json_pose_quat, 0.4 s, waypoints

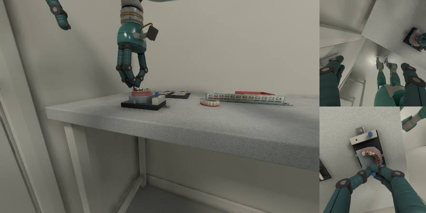R 524 31 71, 0 1 -100, -77 64 1, 0, tips 0 -10 145, 12 1 144, -12 8 147. L 453 231 192, 0 0 -100, 0 -100 0, 126, tips 0 75 145, 12 -74 147, -12 -74 147. Base. Camera 187 -10 78, 96 -10 -24, -11 -99 0
{"right": {"position": [0.524, 0.031, 0.071], "rotation": [0.002, -0.424, 0.906, 0.007], "gripper": 0.000, "thumb": [0.000, -0.010, 0.145], "index": [0.012, 0.001, 0.144], "middle": [-0.012, 0.008, 0.147]}, "left": {"position": [0.453, 0.231, 0.192], "rotation": [0.001, -1.000, 0.001, 0.000], "gripper": 0.126, "thumb": [0.000, 0.075, 0.145], "index": [0.012, -0.074, 0.147], "middle": [-0.012, -0.074, 0.147]}, "base": [0.000, 0.000, 0.000]}

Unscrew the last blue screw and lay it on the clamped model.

{"right": {"position": [0.525, 0.029, 0.072], "rotation": [0.004, -0.787, 0.617, 0.005], "thumb": [0.000, -0.003, 0.142], "index": [0.012, 0.000, 0.144], "middle": [-0.012, 0.001, 0.144]}, "left": {"position": [0.452, 0.231, 0.192]}}
